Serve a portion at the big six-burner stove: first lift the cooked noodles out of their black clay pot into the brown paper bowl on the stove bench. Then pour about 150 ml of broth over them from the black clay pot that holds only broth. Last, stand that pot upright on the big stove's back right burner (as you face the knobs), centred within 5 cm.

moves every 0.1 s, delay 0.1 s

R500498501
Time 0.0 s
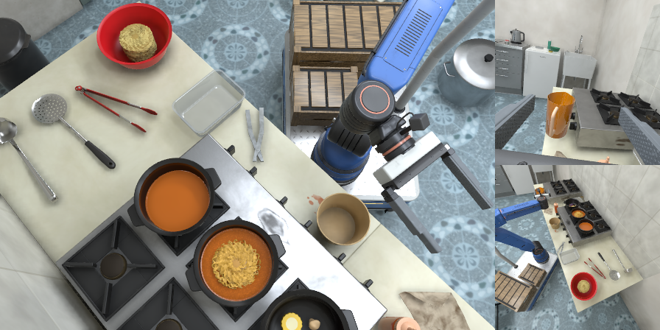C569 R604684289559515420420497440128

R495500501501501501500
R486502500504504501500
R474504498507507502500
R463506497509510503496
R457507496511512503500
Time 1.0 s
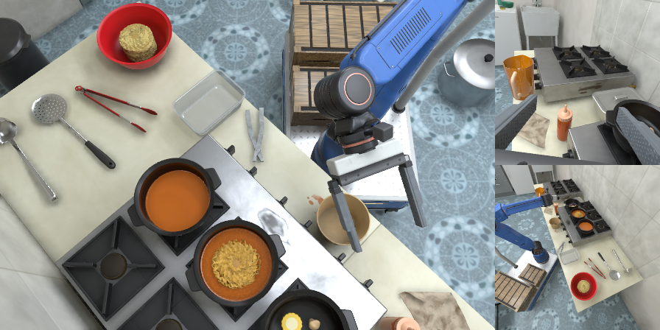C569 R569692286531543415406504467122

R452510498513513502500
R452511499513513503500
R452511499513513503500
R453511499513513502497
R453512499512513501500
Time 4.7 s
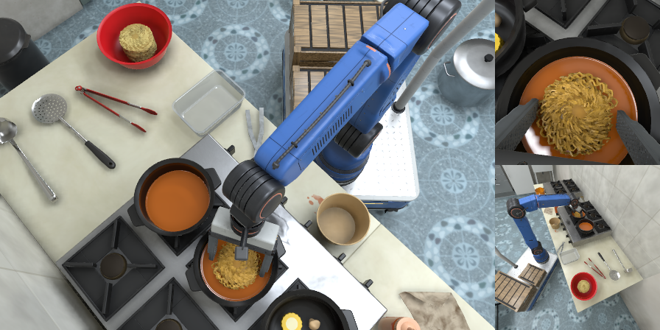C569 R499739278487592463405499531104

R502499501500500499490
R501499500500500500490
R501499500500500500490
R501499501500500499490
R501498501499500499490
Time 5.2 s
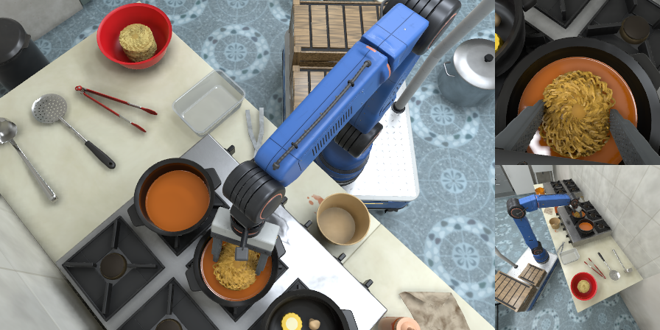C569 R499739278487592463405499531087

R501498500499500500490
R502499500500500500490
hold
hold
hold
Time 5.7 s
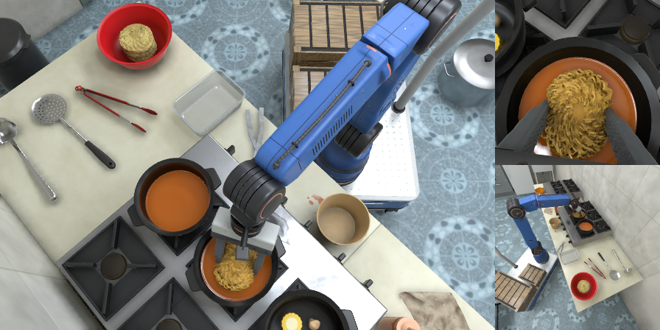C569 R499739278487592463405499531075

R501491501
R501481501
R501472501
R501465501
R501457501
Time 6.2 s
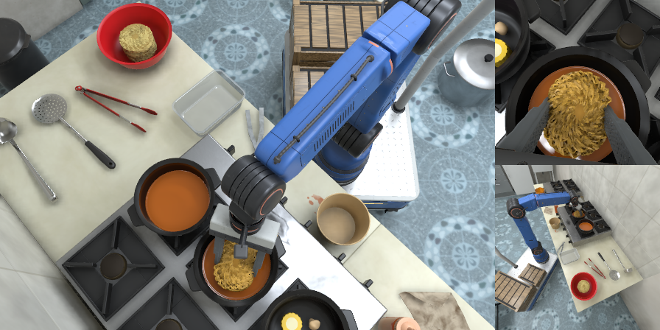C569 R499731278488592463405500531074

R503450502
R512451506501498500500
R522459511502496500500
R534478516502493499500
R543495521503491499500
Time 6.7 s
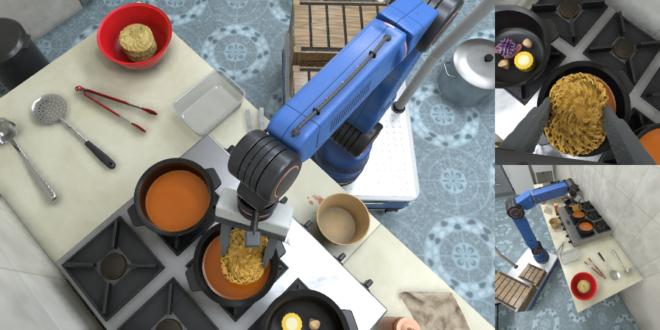C569 R505709280489593464404499527074

R548503523504491499500
R548505523504491499500
R547507523504491499500
R547508523504491499500
R546511522504491499496
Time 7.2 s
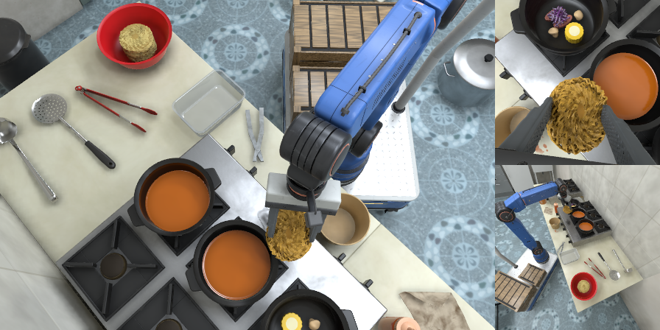C569 R530713292496595470401499510073

R544516522504492499490
R541521521503493499500
R539525519502495499500
R536530517502496499508
R526526512
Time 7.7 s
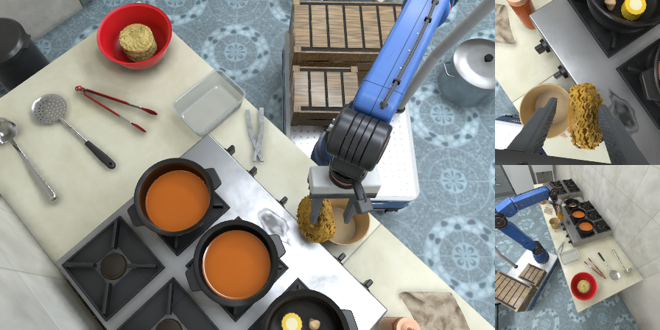C569 R553725303500597475400499497062

R511512506
hold
hold
R501498501
hold
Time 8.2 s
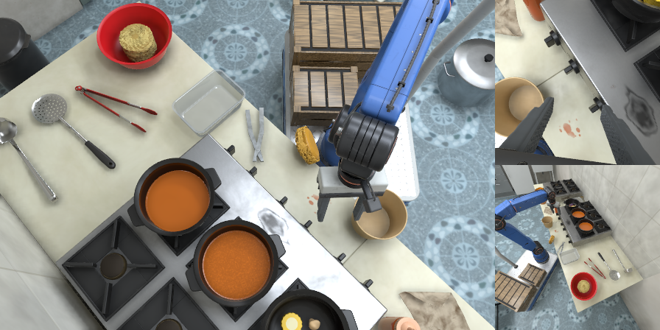C569 R557731306501597476400500496072

hold
hold
hold
hold
hold
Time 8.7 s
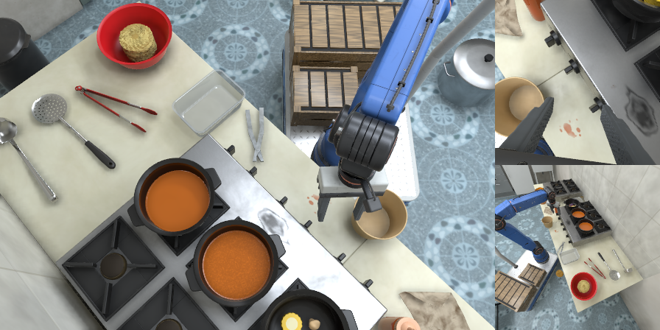C569 R557731306501597476400500496072

hold
hold
hold
hold
hold
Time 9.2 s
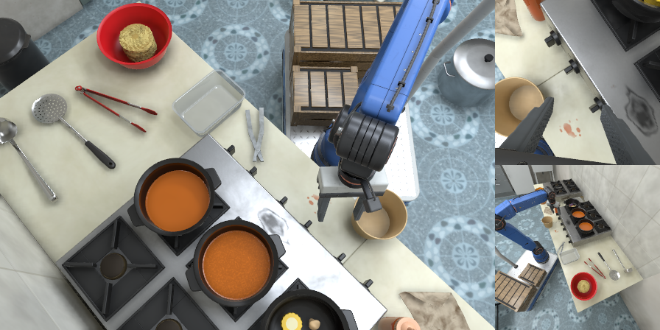C569 R557731306501597476400500496072

R509502503500498500496
R520506505500496500487
R531509508500495501500
R538512509500494500479
R542514511500492500500
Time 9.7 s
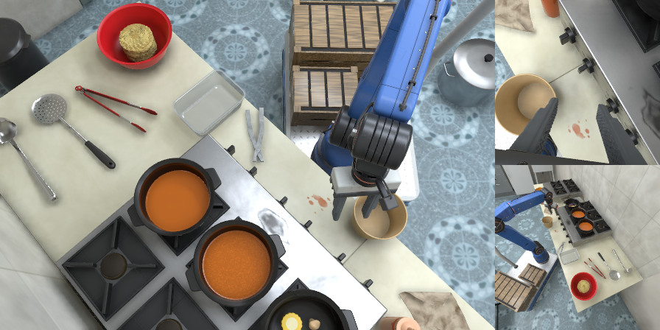C569 R567734308502597476400499490051

R543515510500492499490
R542517510500492499500
R539521509500493499500
R529529508500494499500
R518538505500496499500
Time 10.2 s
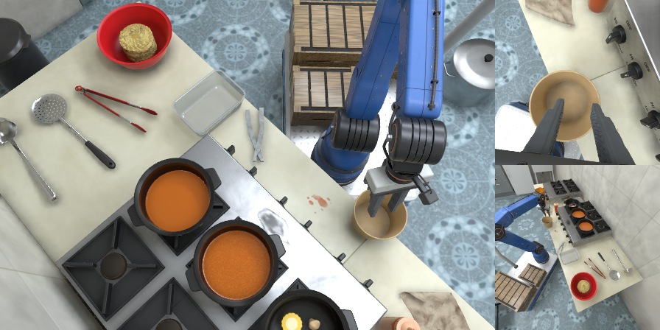C569 R589745313505597477403499476041

R509541502
R503538501
R501530501
R500523501
R500519501
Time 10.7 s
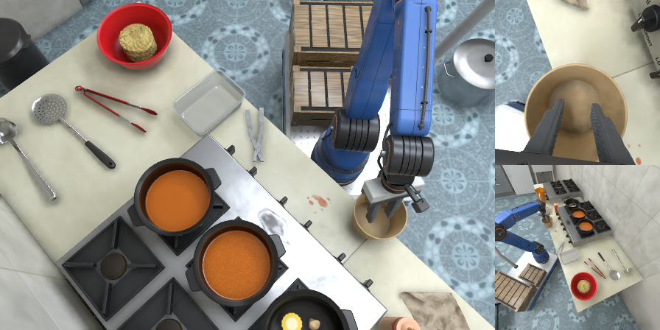C569 R592766314506597477403500474041

R500516501
R496508499
R491501498
R486498497
R484498497
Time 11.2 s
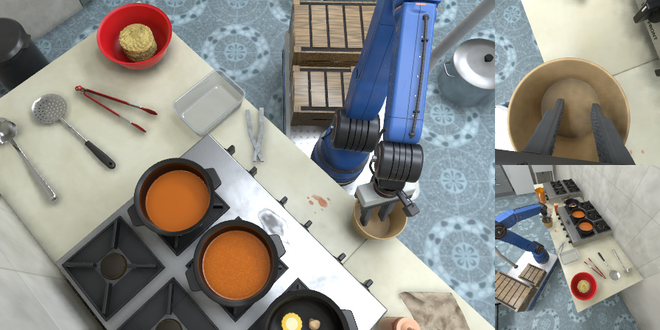C569 R589772313506597477403500474041

R483498497
R482498497
R482499496
R483499496
R483498496
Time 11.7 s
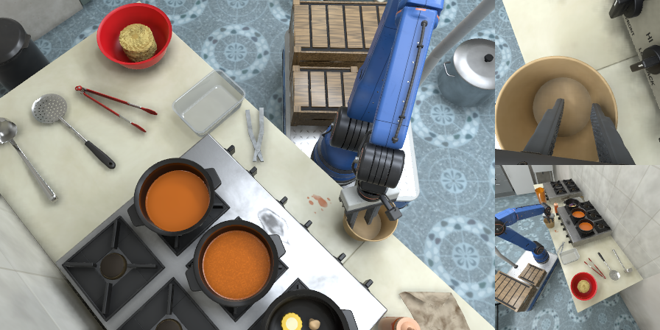C569 R579772311507597477403501474041

R482498497
R482498497
R483498497
R485499497
R487499497
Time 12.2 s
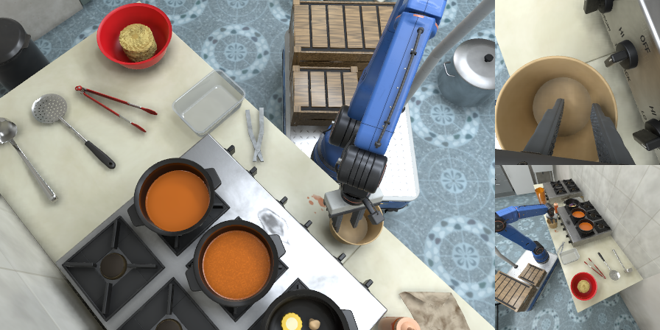C569 R569771308507597477403500474041

R492498499
R498498500
hold
hold
R504488502
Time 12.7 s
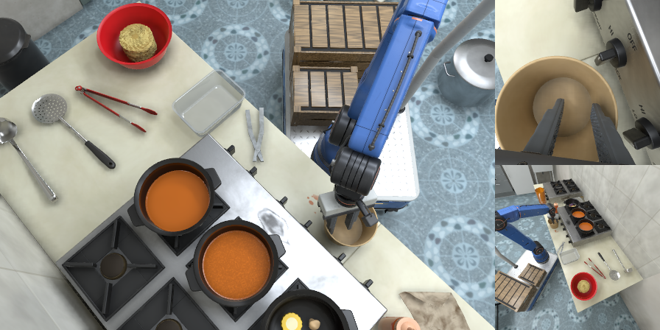C569 R567772308506597477403500474041

R508476503
R508462505
R504452506
R496448509500502500500
R487450513500505500517
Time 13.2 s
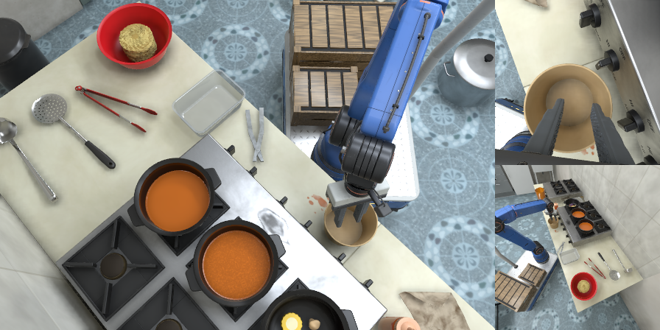C569 R569754310506597477403500475041

R474463520499509500500
R461478525499513500531
R454488528499515500500
R452494530500516500531
R452496531500517501500
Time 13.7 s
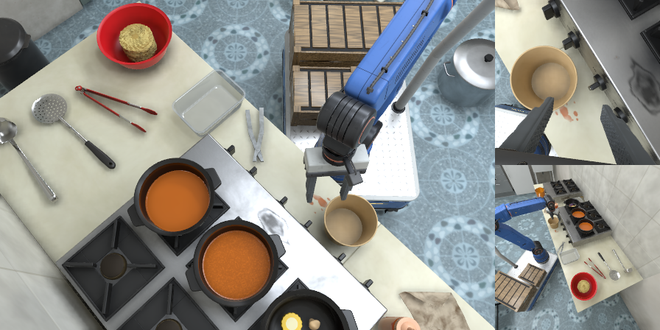C569 R550740321502596474400501495085

R453497533500517501514
R455498536500516501500
R457499539500516502506
R461500542500517502500
R464501545500517501506
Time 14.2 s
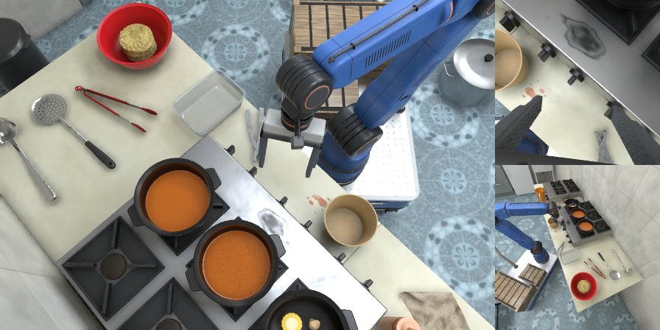C569 R526739340493596473403501526106

R467503548501516501500
R470504550501516501506
R472504551501516501500
R474504552501515501506
R477505554501515501500
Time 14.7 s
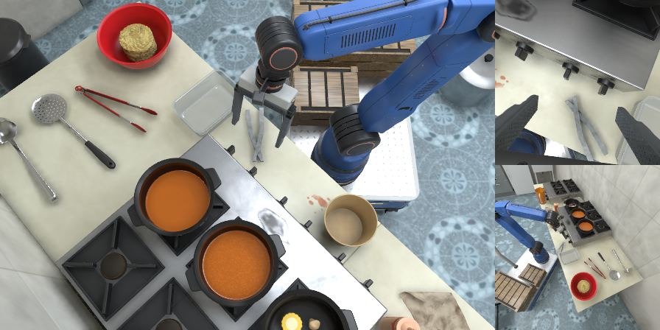C569 R509740366486596475415501553125

R481505555501516501504
R488506556501517501500
R494507557501517501500
R500507558502517500500
R505508558502516500500
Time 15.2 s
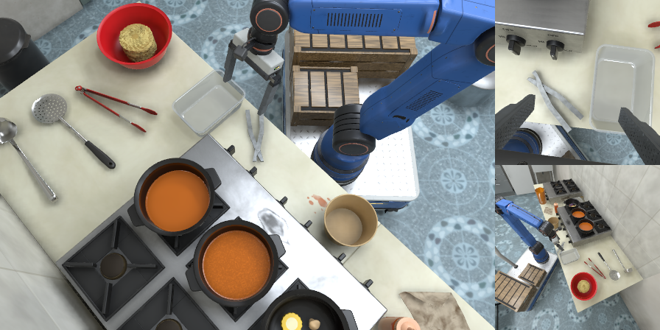C569 R502744395478595480435501576128

R512508557501516500500
R516508555501516500500
R519508555502516500500
R520508555502515500500
R519508553501515499500
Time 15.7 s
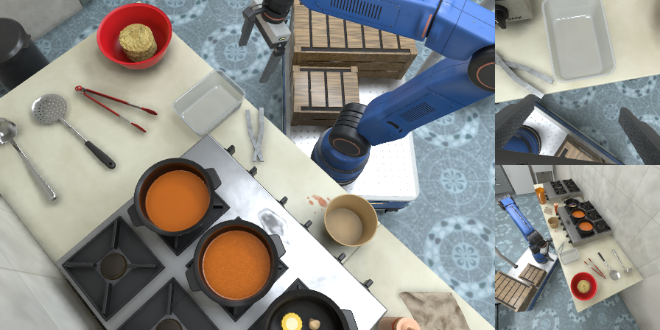C569 R509748425473595487459501591128

R518508550501514499500
R515507541502512499500
R511505530502508499500
R506503517501504500500
hold
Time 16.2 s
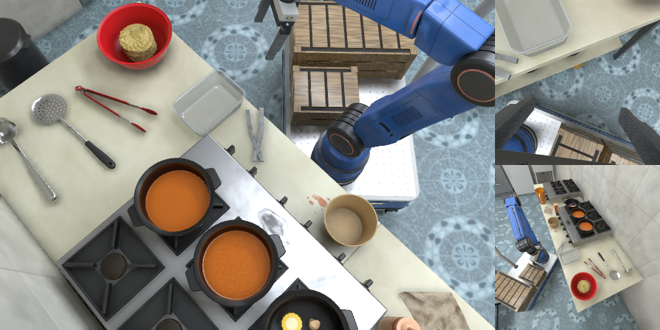C569 R516751446471596493478500598128

R502499501
hold
hold
hold
R500500501
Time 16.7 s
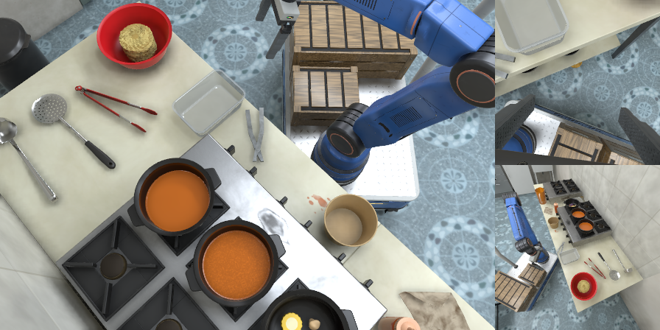C569 R516751447471596494479500598128

R499500501
hold
hold
hold
R498508504500499500500
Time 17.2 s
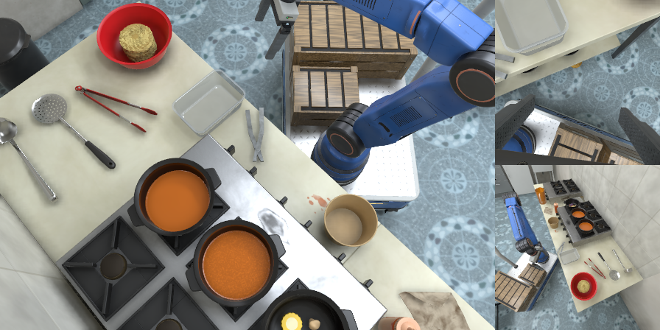C569 R516752447471596494479500598128

R495520508500498501500
R491532513499497501500
R490541516499495502500
R488546517499495502500
R488546517500495502500
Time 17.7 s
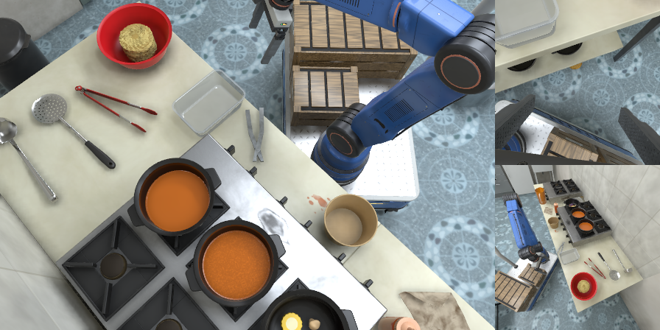C569 R512768452470595491473501596128

R488547517500494502500
R488547517500494503500
R488547516500495503500
R488547515499495502500
R487547513499495502500
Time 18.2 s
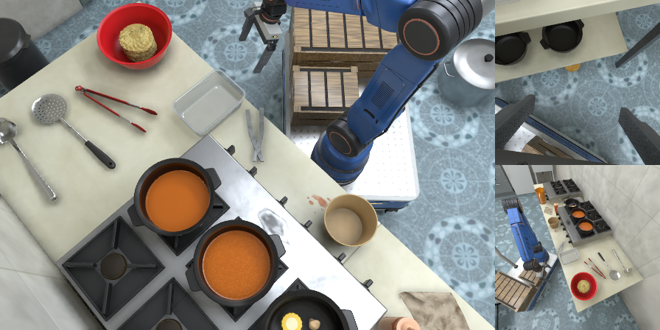C569 R504795461467594487463500593128

R486548511499495503500
R486547509500495503500
R486548508500495503500
R485548506499495503500
R485548504498495503500
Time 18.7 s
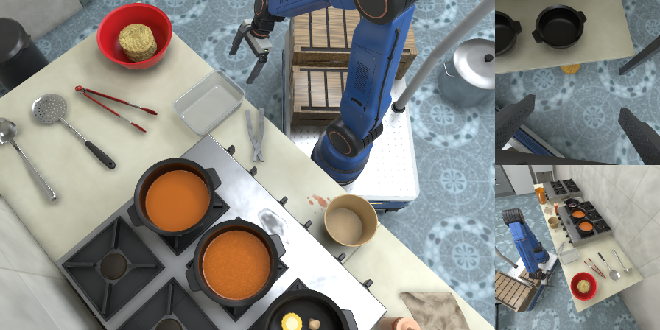C569 R496822466465592481453500588128

R484548502498495503500
R484548501499495504500
R484548500499495504500
R485548499498494504500
R484548499497494504500
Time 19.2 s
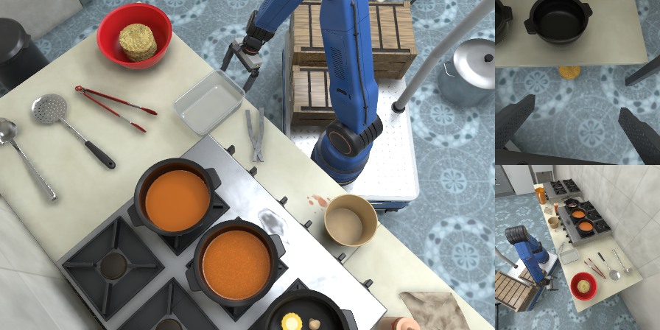C569 R488850466462589474445500583128

R484547498497494505500
R484547497497494505500
R485548496497494505500
R485548495496494505500
R485547494495494506500
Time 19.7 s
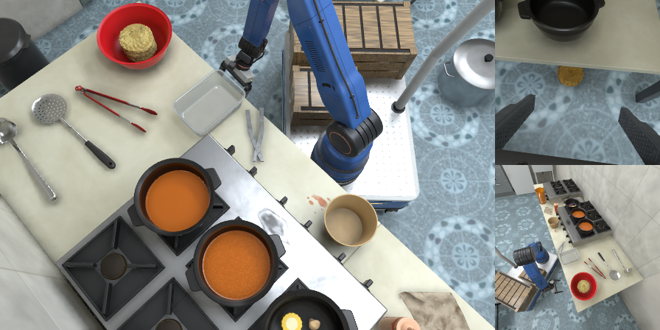C569 R479877464459584464435501576128

R486547493495494506500
R486547491495495506500
R486546489495495506500
R486546487494494506500
R486546486494495506500
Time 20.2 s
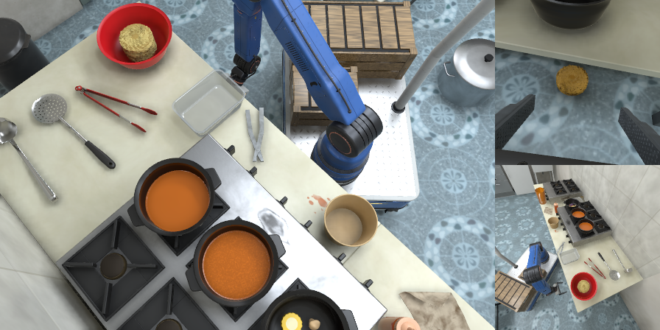C569 R471904459456575451426501568128

R487546484494495506500
R488544483493495507500
R489541484493496506500
R491533487495497505500
R493523491497497504500
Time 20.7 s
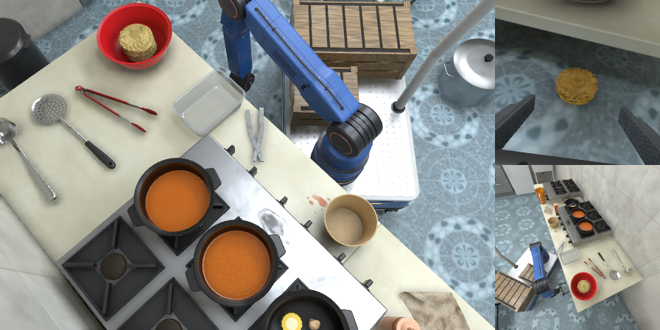C569 R464929450454563438420501560128

R497511496
R499502499
hold
hold
hold
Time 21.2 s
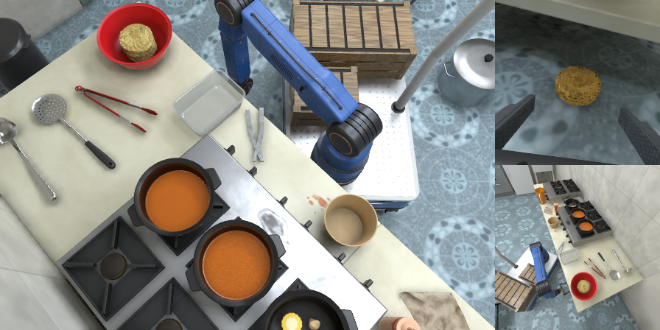C569 R463934448453561436419500559128

R495503494498500501500
R490509487497500502500
R487514482496500503500
R485515480495501504500
R484516478495500504500
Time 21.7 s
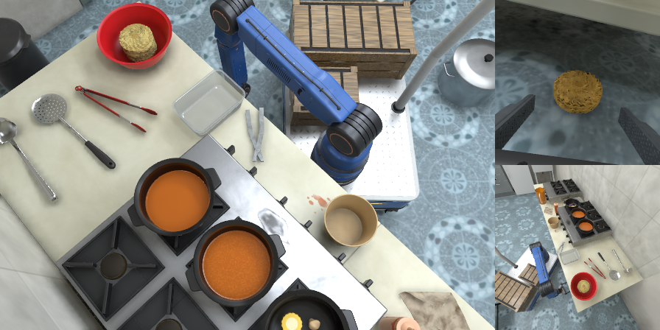C569 R458939442451556433419500559128

R484517477496500503500
R483516478496500503500
R484515479497501503500
R487513482498501502500
R489509485
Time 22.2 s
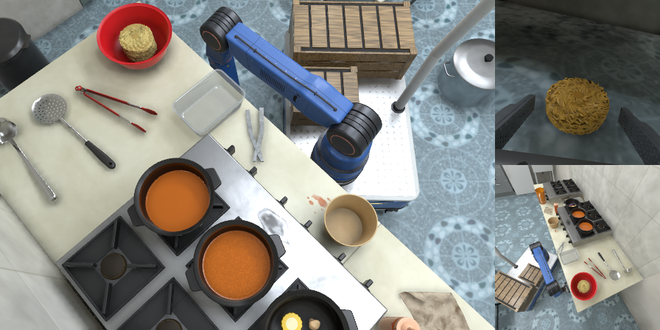C569 R450949430449548429419500559128

R491506489499500501500
R493505491
R494505491
R494504492
R496501495
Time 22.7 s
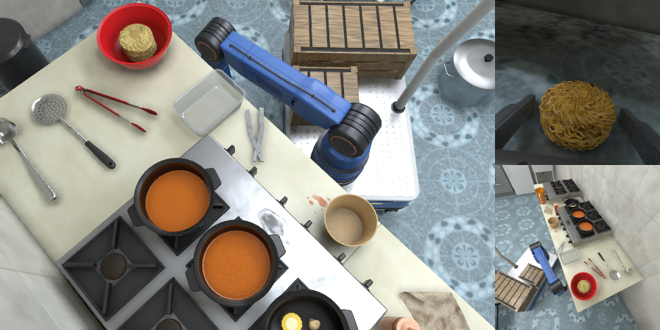C569 R445953424448547429419500559128

R499499499
hold
R500498500500500500460
R500498500500500500460
R500498500500500500460
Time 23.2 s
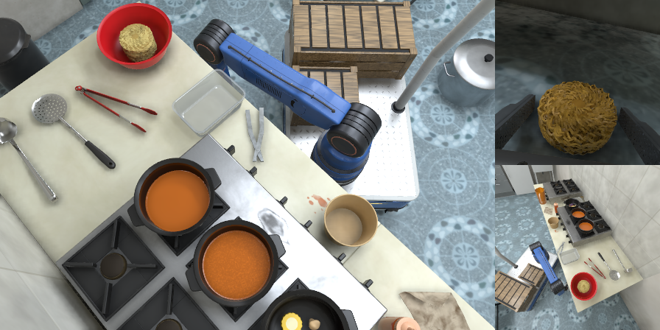C569 R445953424448547429419500559128

hold
R500498500500500501460
R500498500500500501490
R500499500500500500490
R500499500500500500490
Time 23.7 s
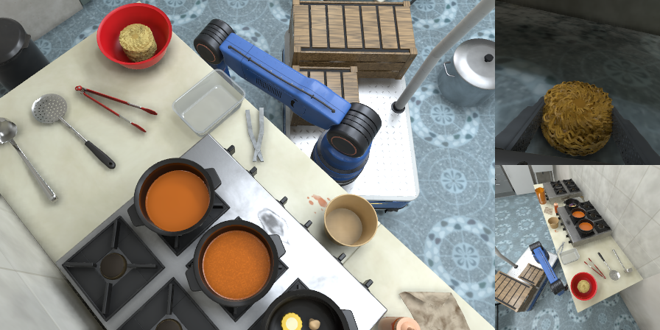C569 R445953424448547429419500559081

R500499500500500500490
hold
R500499500
hold
hold
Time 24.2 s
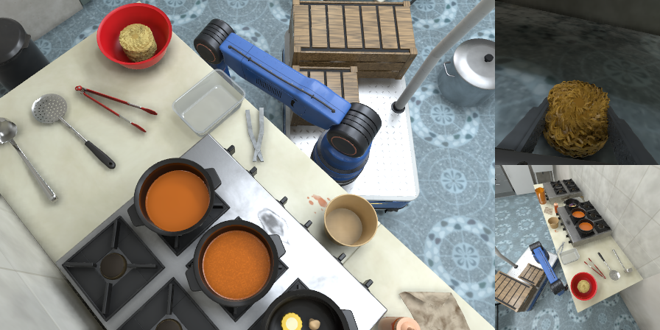C569 R445953424448547429419500559075

R502494503
R504488506
R506484509
R508481512
R511479519500499500500
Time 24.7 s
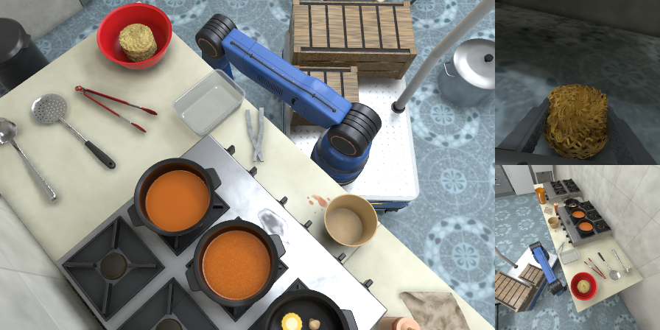C569 R447949427448547429419500559074

R514478527501498499500
R516481531501497499500
R516482533502497499500
R517483534502497498500
R516483534502497499500
